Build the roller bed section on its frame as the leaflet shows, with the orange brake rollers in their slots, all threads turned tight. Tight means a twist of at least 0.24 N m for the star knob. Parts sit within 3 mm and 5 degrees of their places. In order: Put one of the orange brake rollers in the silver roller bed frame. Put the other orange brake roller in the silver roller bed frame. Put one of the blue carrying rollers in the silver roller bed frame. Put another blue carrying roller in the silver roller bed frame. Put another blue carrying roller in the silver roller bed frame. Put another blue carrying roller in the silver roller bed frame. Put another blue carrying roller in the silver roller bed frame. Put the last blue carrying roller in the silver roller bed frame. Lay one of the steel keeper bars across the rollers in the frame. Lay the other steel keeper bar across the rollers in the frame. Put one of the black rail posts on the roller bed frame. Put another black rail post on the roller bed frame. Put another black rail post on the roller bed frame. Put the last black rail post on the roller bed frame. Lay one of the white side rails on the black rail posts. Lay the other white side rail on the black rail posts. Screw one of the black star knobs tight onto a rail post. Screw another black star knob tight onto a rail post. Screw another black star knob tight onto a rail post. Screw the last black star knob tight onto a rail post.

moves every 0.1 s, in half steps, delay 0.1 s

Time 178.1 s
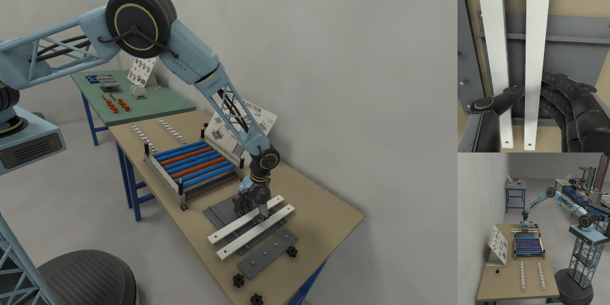C532 R539659396500600500435500576028t500472676i530523678m500523678r470523678e460507378

R499464504i500490497m500491497r500490497
R493440516500508500500m500490497
R489426533500520500500
R480422556500536500500
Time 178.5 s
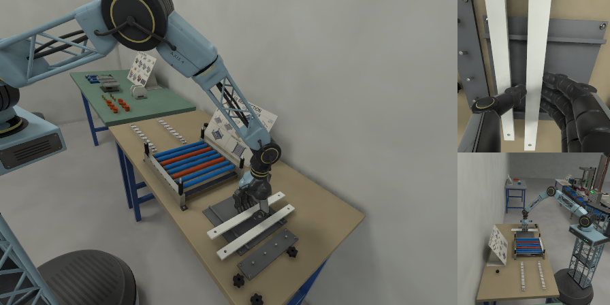C532 R538653398500600500437500578025t500475675i530523678m500523678r470522678e458502379

R474426574500550500500
R470436583500556502500
R472446582500558502500
R473456580500558502500
